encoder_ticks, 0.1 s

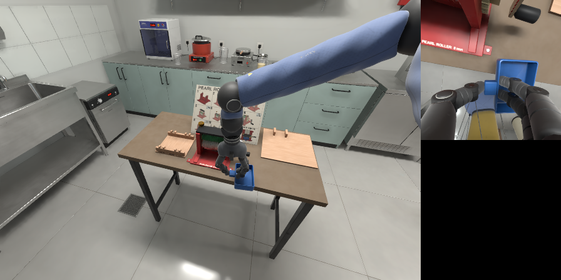R joints 114 23 -119 121 -68 10 -80, 624 -79 78, -1 -9 -100, -11 -99 9, 24, tips 0 -23 176, 15 23 178, -15 23 178. Torso joints 683. Base. Head 2 39. Camera 143 -1 650, 77 3 -63, 4 -100 0
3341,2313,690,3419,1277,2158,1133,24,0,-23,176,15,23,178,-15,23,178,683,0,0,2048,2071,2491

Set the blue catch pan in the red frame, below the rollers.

3346,2283,691,3421,1290,2151,1005,9,0,-7,170,15,10,174,-15,10,174,683,0,0,2048,2071,2491
